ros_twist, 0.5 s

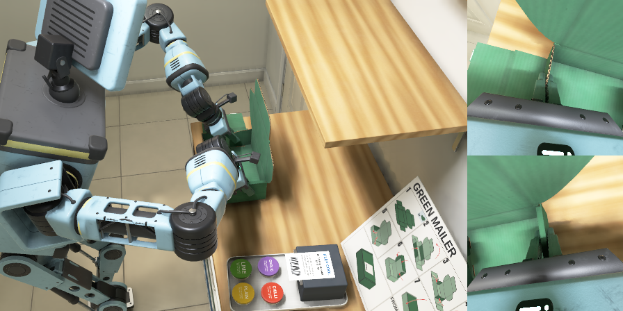R 547 -96 57, 49 2 -87, 2 -100 -1, 12. L 547 130 42, 57 0 -82, 2 -100 1, 3. Base. Camera 325 -985 1188, 13 67 -73, 98 -18 1

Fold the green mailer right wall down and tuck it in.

right_twist: {linear: {x: -0.001, y: 0.000, z: -0.040}, angular: {x: 0.00, y: 0.01, z: -0.01}}
right_gripper: {position: 0.022}
left_twist: {linear: {x: 0.000, y: 0.000, z: 0.000}, angular: {x: 0.00, y: 0.00, z: 0.00}}
left_gripper: {position: 0.000}
cmd_vel: {linear: {x: 0.000, y: 0.000}, angular: {z: 0.000}}
